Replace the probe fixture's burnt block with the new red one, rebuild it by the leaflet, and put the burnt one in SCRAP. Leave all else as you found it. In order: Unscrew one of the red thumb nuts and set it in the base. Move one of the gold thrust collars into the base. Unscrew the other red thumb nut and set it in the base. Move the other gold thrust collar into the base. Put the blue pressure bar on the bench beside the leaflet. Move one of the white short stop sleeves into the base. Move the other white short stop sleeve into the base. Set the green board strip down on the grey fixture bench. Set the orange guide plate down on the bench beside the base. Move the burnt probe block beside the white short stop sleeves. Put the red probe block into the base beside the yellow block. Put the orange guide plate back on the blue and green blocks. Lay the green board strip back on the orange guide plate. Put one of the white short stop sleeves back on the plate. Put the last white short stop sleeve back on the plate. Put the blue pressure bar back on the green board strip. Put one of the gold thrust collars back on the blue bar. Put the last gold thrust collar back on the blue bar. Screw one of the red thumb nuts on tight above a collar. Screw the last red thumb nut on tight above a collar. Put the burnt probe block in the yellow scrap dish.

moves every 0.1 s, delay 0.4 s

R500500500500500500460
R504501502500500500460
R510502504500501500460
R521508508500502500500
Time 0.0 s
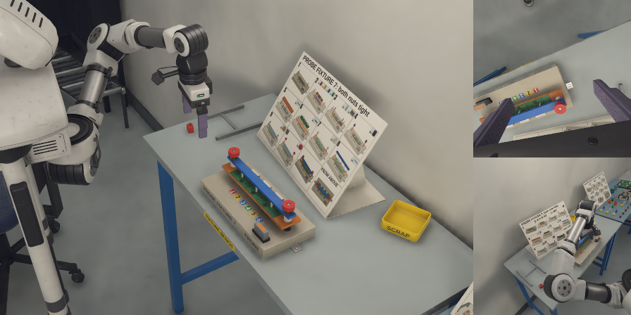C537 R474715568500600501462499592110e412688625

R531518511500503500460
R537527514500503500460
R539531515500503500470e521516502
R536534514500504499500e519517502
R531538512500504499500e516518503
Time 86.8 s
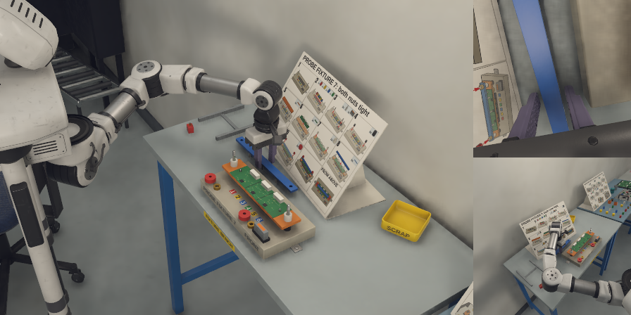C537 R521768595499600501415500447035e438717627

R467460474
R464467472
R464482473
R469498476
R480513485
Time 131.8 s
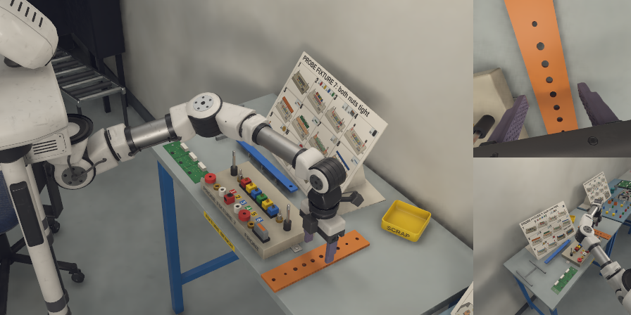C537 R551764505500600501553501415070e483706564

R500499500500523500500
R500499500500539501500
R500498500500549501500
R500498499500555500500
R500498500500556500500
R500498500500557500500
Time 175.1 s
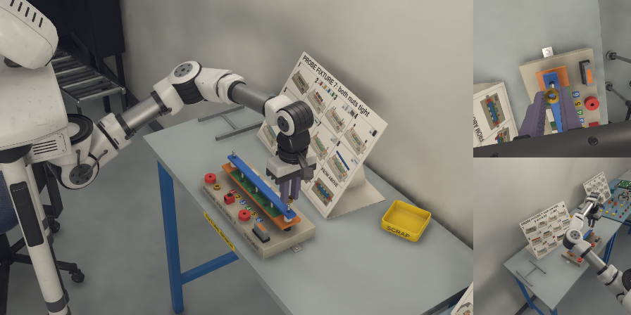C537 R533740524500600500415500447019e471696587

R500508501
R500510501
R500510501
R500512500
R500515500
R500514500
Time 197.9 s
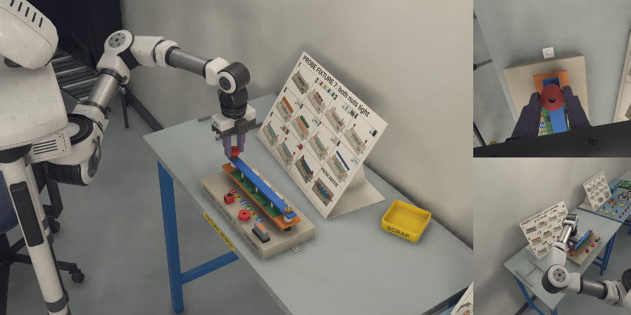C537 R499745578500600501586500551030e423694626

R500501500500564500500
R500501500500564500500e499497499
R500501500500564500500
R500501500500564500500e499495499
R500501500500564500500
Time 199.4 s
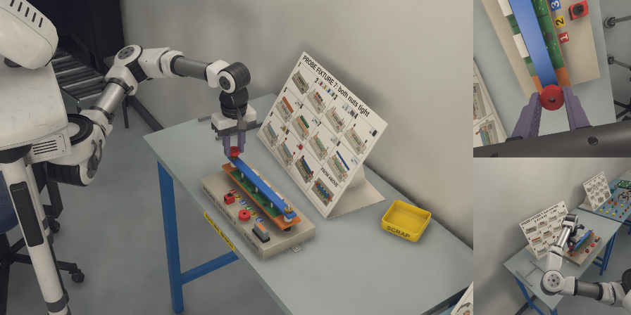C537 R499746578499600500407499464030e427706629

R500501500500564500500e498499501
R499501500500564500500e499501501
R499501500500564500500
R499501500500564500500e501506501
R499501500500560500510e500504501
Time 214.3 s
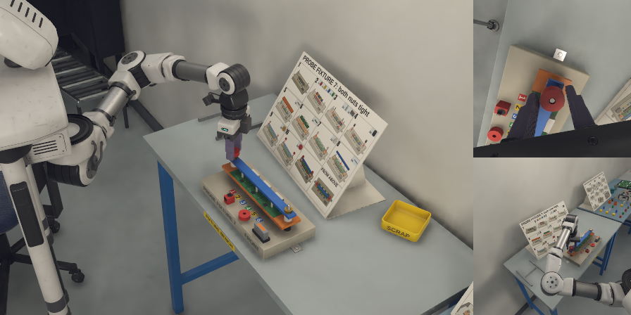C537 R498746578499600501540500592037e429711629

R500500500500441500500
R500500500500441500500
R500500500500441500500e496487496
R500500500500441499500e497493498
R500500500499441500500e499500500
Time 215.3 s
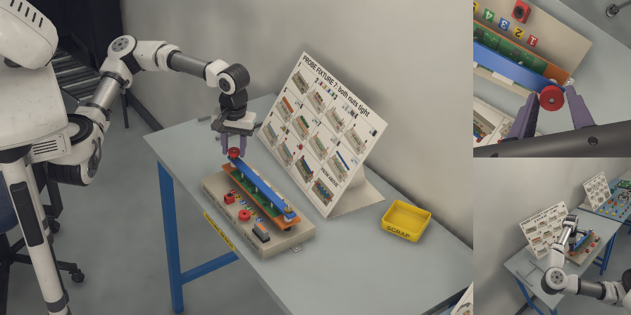C537 R499746578499600500401499516037e424698627

R500500500500441500500e501501500
R500500500500441500500e499499500
R500500500500441500500e500502501
R500500500500445500463e501501500
R500500500500464500500
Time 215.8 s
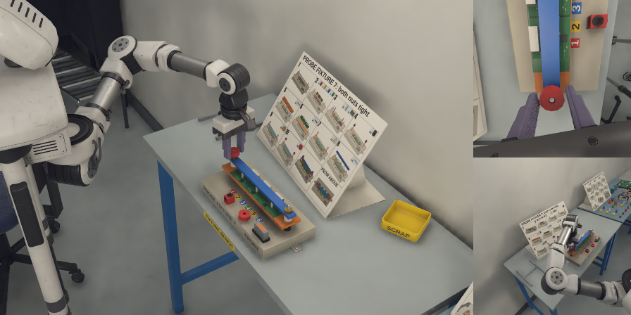C537 R499746578500600501435500424037e424698627

R500500500500485500500
hold
hold
hold
hold
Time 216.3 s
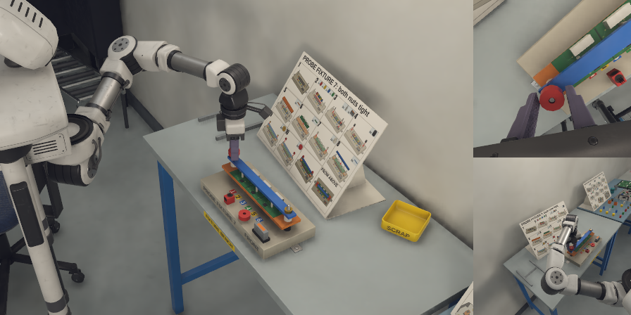C537 R499746578499600500511501401037e424698627

hold
R500500500500524500500
R500500500500547500500
R500500500500560500500
R500500500500561500500
R500500500500561500500e503509502
R500500500500561500500
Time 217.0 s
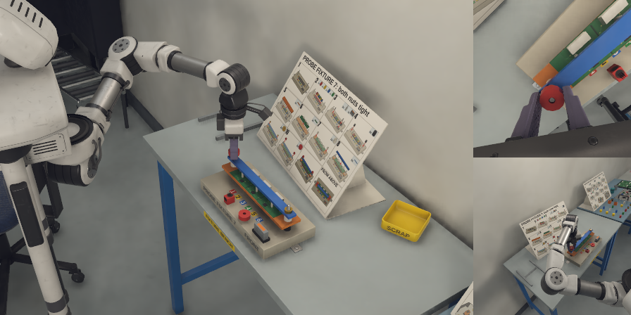C537 R499746578499600500492500400030e425699627

R500500500500561500500e499498500
R500500500500562500500e500500500
R500500500500561500500e497493499
R500500500500561500500e500500500
R500500500500561500500e500500500
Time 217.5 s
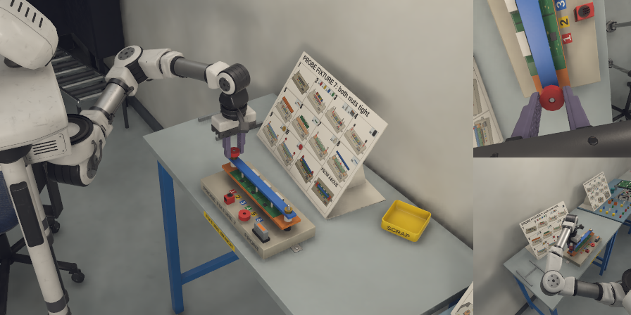C537 R499746578500600501410500457030e427706629

R500500500500562500500e501502500
R499500500500562500500e501504501
R499500500500561500500e499499500
R499500500500561500500
R499501500500558500500e504510501
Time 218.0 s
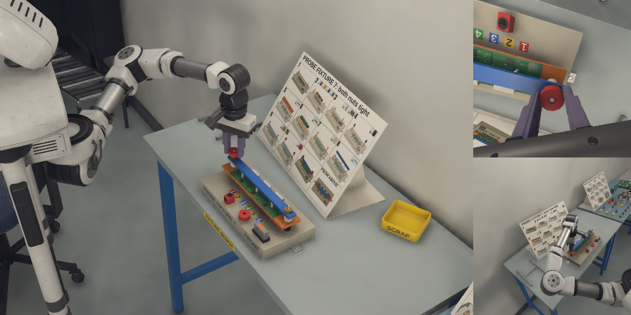C537 R499747578500600501418499558030e427706629

R499500500500540500500
hold
hold
hold
R500500500500501500512
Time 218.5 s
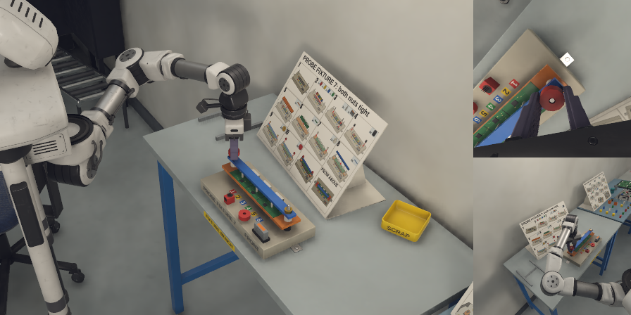C537 R499747578500600501505499600032e428708629

hold
hold
hold
hold
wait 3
R500493500
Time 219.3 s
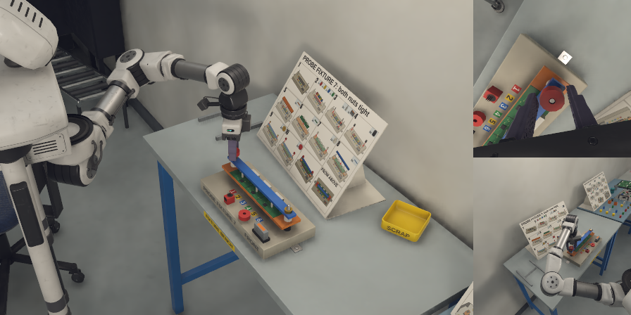C537 R498747578500600500512500599043e428709629

R500486499500499500500
R501483493500490500500
R503486484500478500500
R505493472500464500500
R506500463500454500500
R506506457500448500500
R506508456500447500500e524485481
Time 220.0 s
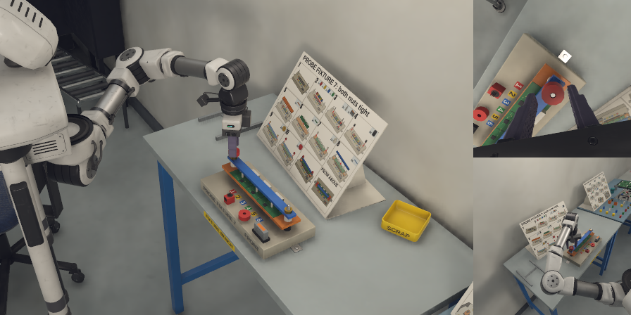C537 R499742577500600500508500600043e429707629

R506508456500447500500e531499482
R506509455499447500500e532503482
R507512456499446500500e532506481
R506514458500446499500e529502479
R506519463500446499500e528510482
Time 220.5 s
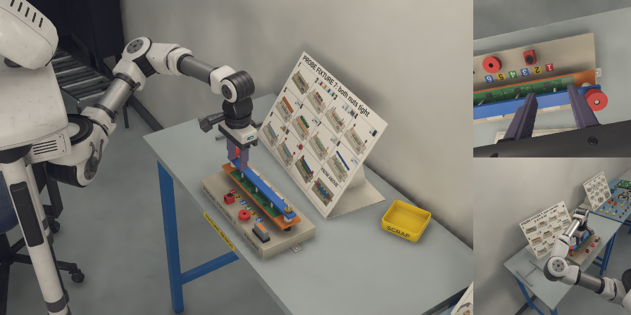C537 R502742559500600501436499577043e438696620

R504522469500448499500e522507484
R503522481499457500500
R501517491499468500500e507505496
R500510498499482500500e504511502
R500506499e505514502
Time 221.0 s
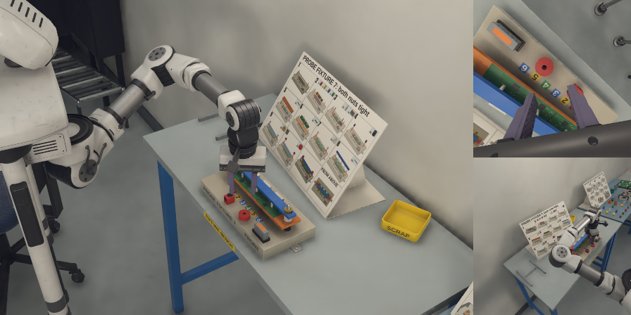C537 R505749538500600501400500496043e453698611

Re503509501
hold
hold
R500508500
R501516500500501500500
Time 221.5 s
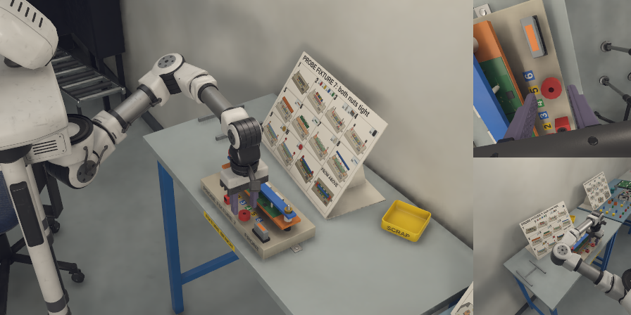C537 R506756533500600500413500450043e458702609

R500518500
R500514500500501500500
R500508500
hold
hold
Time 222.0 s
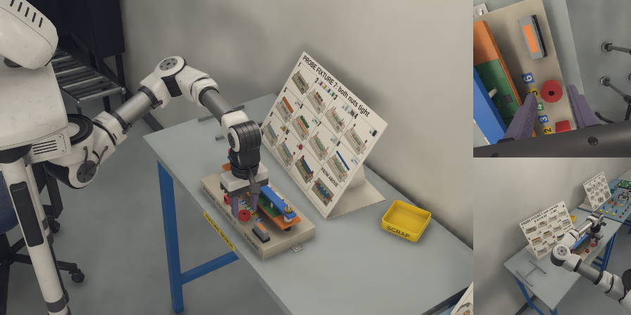C537 R506759533500600500413500451043e459705609

R500500500500500500460
R500500500500500500460
R500500500500500500460
hold
R500499501500500500468
hold
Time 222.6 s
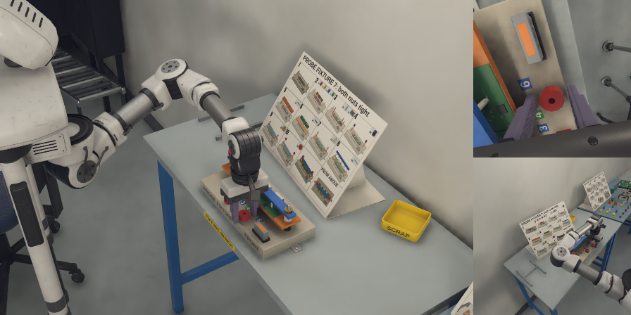C537 R506763533500600500413500451043e459706609

R500500500
hold
hold
hold
R500497500
R500493500500498500500
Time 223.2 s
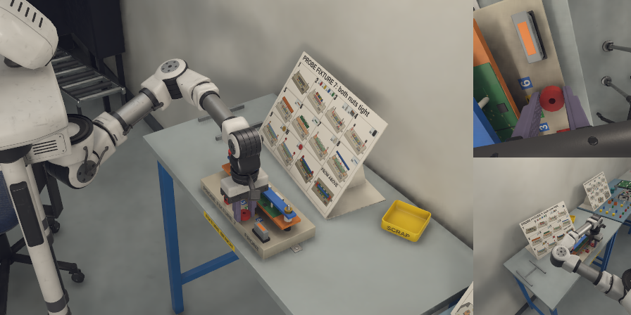C537 R506763533500600500413500451030e459706609

R501487500500489500500
R502483500500477500500
R505478498500463500500
R508475496500452500500e502488492
R513474495500445500500e506490488
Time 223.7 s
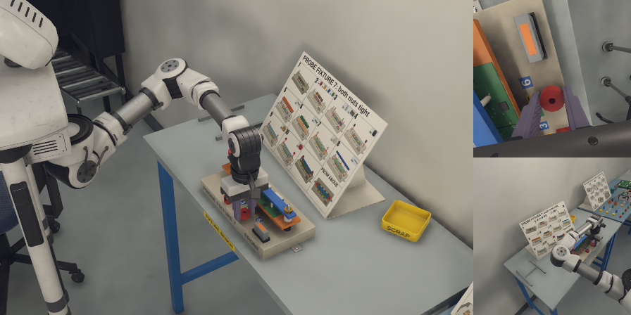C537 R506761533500600500414500450030e459706609

R518477494500443500500e511498487
R522479493501444500500e512493483
R524483491500444500500e512492481
R525486491500444499500e513495481
R526487491500443499500e512495480
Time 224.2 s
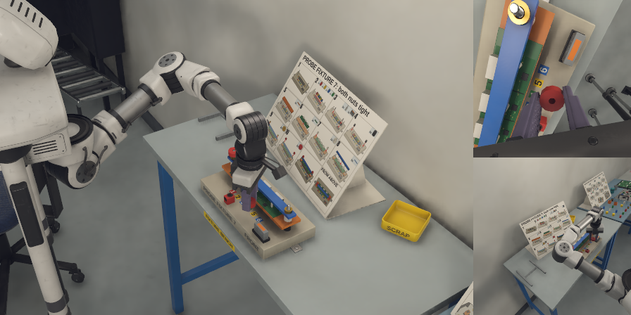C537 R510750532500600500471500404030e459699606

R527488491500444500500e512493478
R526489490500444500500e513497478
R523491491500444499500e511497481
R519494493500445499500e507494483
R514497496500454499500
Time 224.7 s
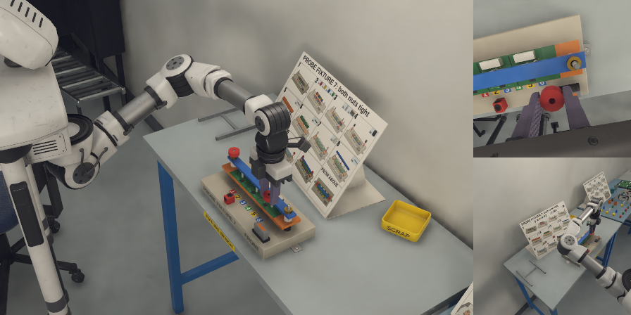C537 R522742528500600501563501422030e465696597

R508501498500466500500
R504502499500482500500
R501502499500493500500
hold
R500501500
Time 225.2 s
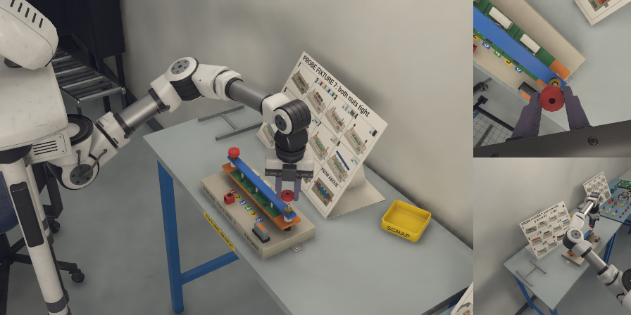C537 R532739524500600501600500499030e470693588

hold
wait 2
R500505501
R500509501
R500511501
R500510500
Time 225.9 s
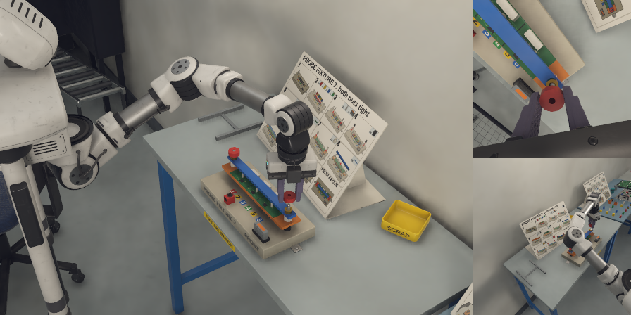C537 R533740524500600501600500510030e470693587

R500509499
R500509500
hold
hold
hold
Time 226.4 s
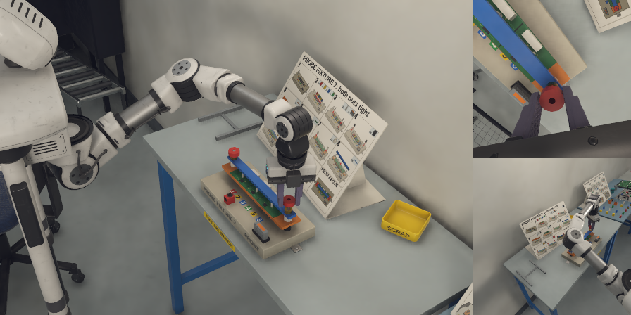C537 R533744524500600501600500510030e470694588

hold
R499500500500523500500
R499500500500546500500
R499500500500560500500
R499500500500561500500
R499500500500561500500
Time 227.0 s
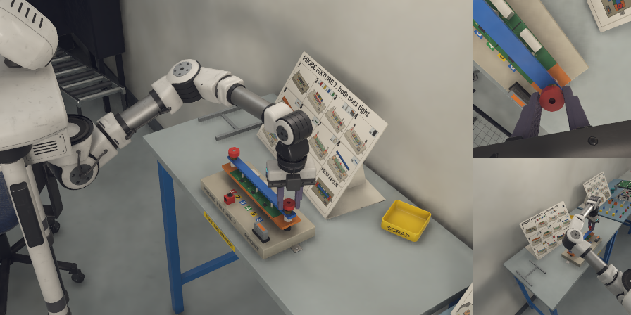C537 R533746524500600501600500510030e470695588

R499500500500561500500
R499500500500562500500
R499500500500562500500
R499500500500561500500
R499500500500561500500
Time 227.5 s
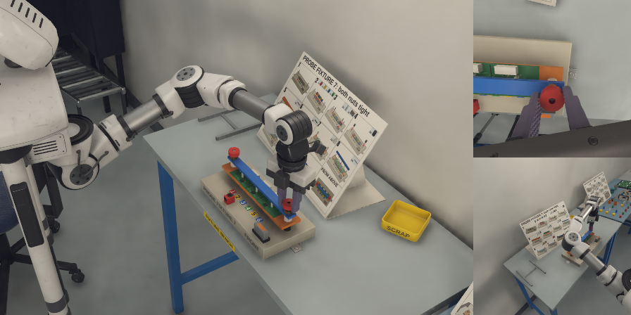C537 R533746524500600500568500427030e472700589

R499501500500561500500
R499500500500561500500e501502500
R499500500500561500500
R499501500500562500500
R499501500500562500500
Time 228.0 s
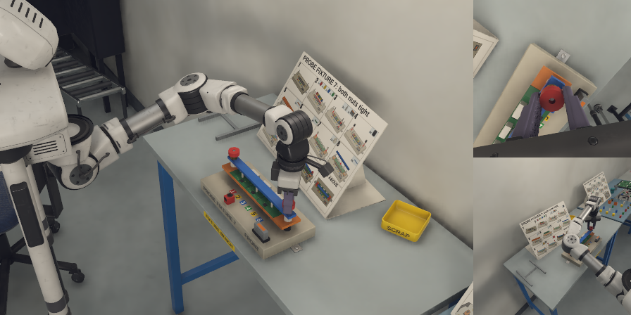C537 R533746524500600500471500404030e474706589

R499501500500561500500e498495501
R499501500500561500500
R499501500500561500500
R499501500500562500500e500504501
R499501500500562500500e497494501
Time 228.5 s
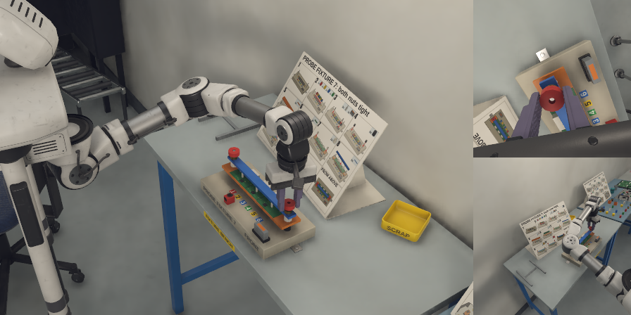C537 R533746524500600500402500478030e475709589

R499501500500561500500
R499501500500561500500
R499501500500561500500e501505501
R499501500500562500500e498496501
R499501500500561500500
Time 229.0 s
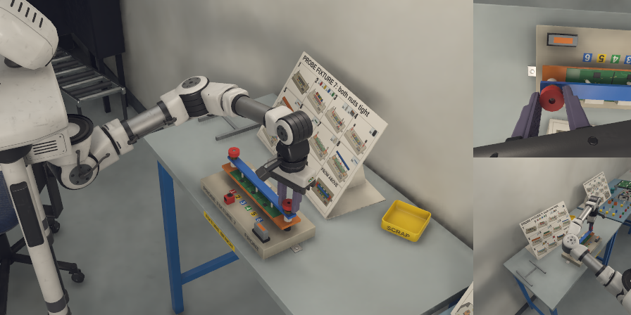C537 R533746524500600501433499574030e475707589

R499501500500557500510
R499501500500538500508
R499501500500517500500
hold
hold
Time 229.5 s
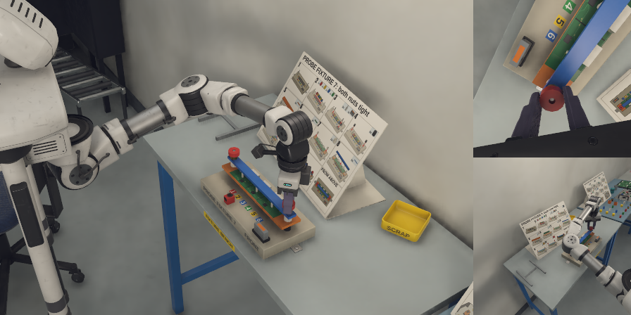C537 R533746524500600501530499595030e475707589

hold
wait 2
R500500500500475500500
R500500500500451500500
R500499500500437500500
R500499500499436500500
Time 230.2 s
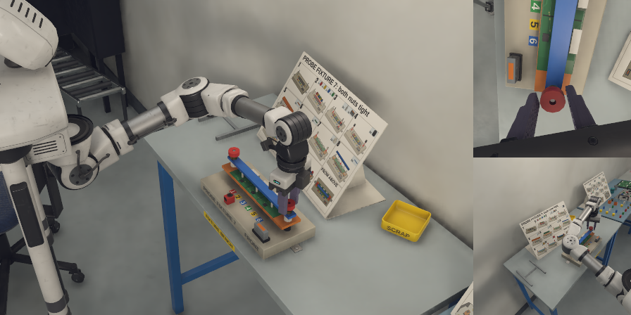C537 R533746524500600501560499580038e475708589

R500500501499436500500
R500500500500436500500
R500500500500436500500e495484498
R500499499500436500500
R500500501500436500500
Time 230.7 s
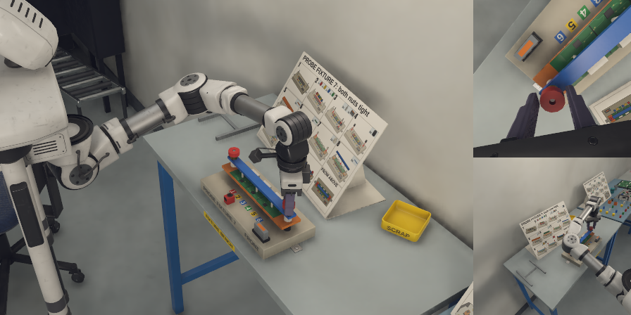C537 R533746524500600501489499599038e474705589

R500500500499436500500
R500500500499436500500e499498501
R500500500500436500500
R500500500500436500500e503506501
R500500500500436500500
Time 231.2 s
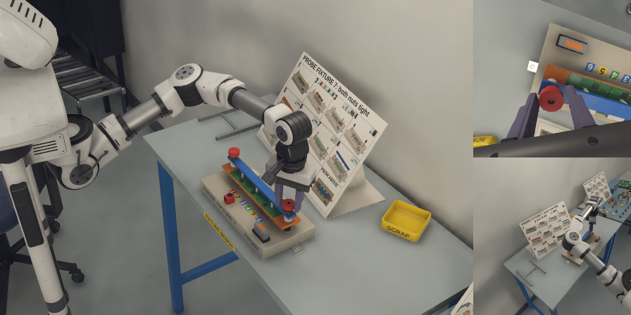C537 R533746524500600501406499535038e471698588

R500500500500436500500e500502501
R500500500500435500500e500501500
R500500499500436500500
R500500500500436500500e501502500
R500500500500436500500
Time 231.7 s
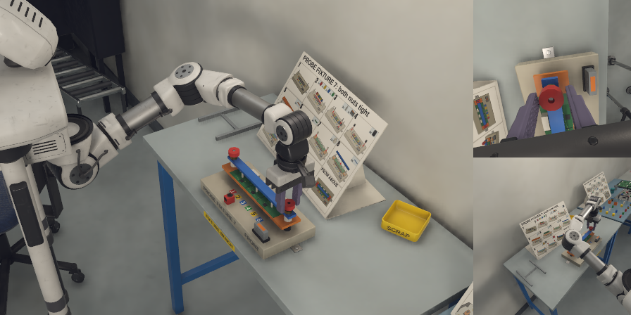C537 R533746524500600500427500432038e471697589

R500500500500436500500e500500500
R501500500500436500500e501502500
R500500500500436500500
R500501500500436500500e501501500
R500500500500436500500e500500500
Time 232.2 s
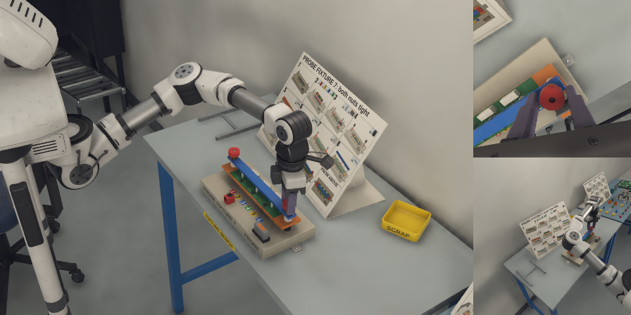C537 R533746524500600500528500404038e471697588

R500500500500436500500
R500500501500439500462
R500499500500460500500
R500500500500483500500
hold
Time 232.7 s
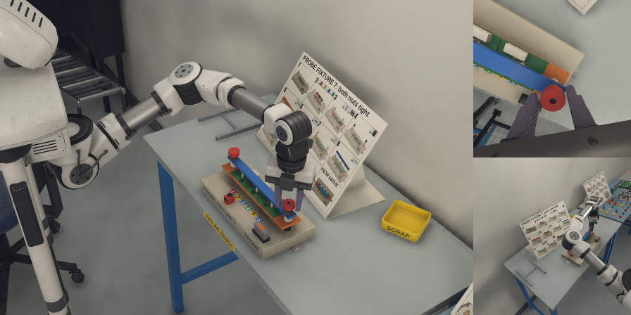C537 R533746524500600500598500482038e471697589

hold
hold
R500500500500525500500
R500500500500550500500e506515503
R500500499500563500500
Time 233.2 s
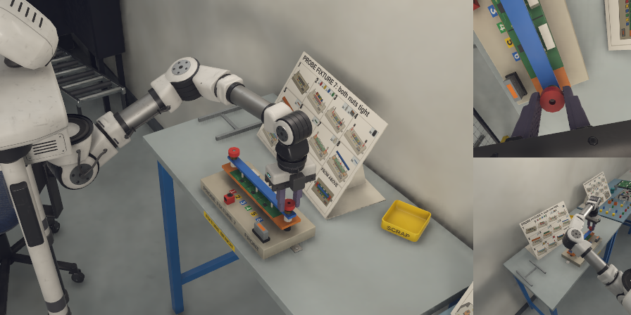C537 R533746524500600501592500539030e470694588

R499500499500564500500
R499500499500564500500
R499500500500564500500
R499500500500564500500
R499500500501565500500
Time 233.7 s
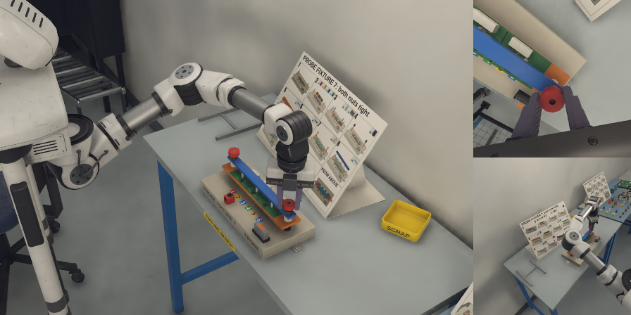C537 R533746524500600500597500476030e471698589

R498500500500565500500
R498501500500564500500
R498501500501564500500
R498501500501564500500e501501499
R498501501501564500500
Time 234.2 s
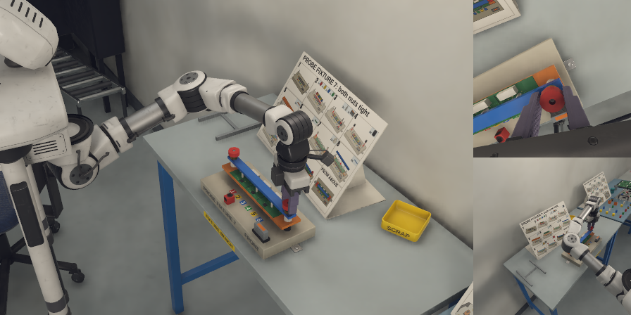C537 R533746524500600500522500402030e474704589

R498501501501564500500
R499501501501564500500e501506501
R499501501500565500500e498495501
R499501501500565500500
R499501501500564500500
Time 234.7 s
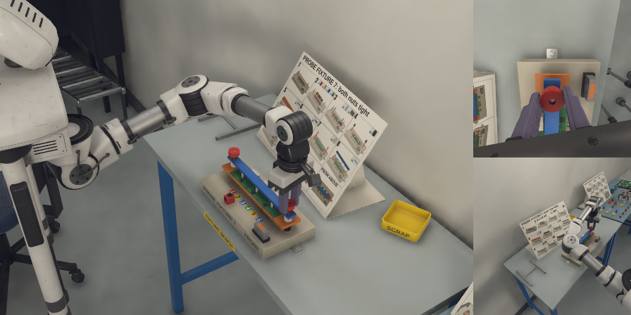C537 R533746524500600500423500437030e475707589

R499501501500564499500e500502501
R499501501500564499500e498495501
R500501501500564500500
R500501501500564500500
R500501501500564500500e499499501
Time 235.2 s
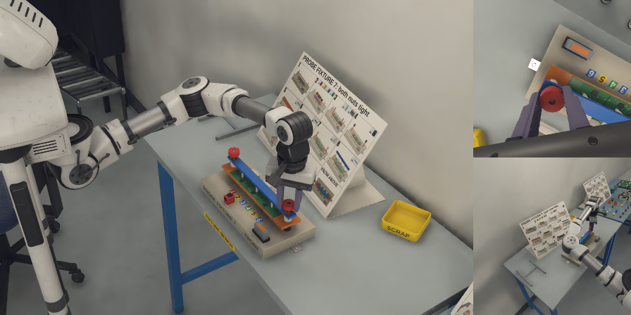C537 R533746524499600500409499541030e475708589

R500501501500564500500e498495501
R500501501500564500500
R500501500500560500510
R500501500500540500508
R500501500500517500500
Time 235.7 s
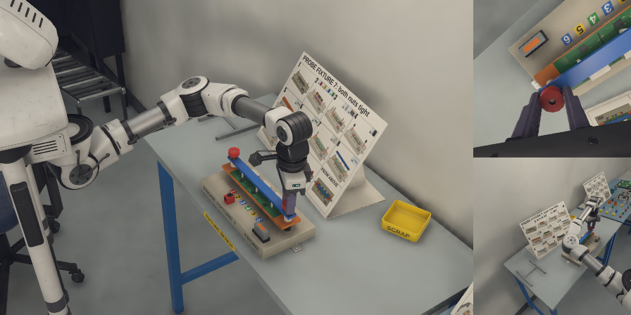C537 R533746524499600501496499600030e475708589

hold
hold
hold
hold
hold
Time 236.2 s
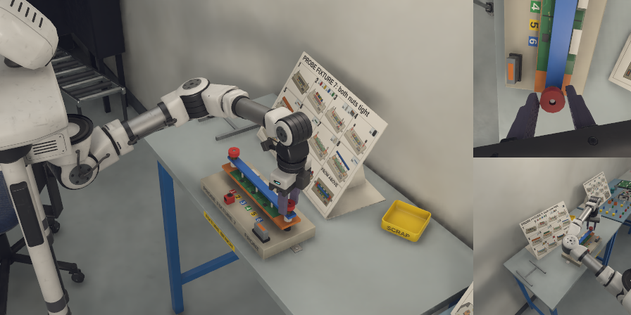C537 R533746524500600501560500580038e475709589

R500499500500475500500
R500499500500451500500
R500499500500437500500
R500500500500436500500
R500500500500436500500
R500500500500436500500
R500500500500436500500
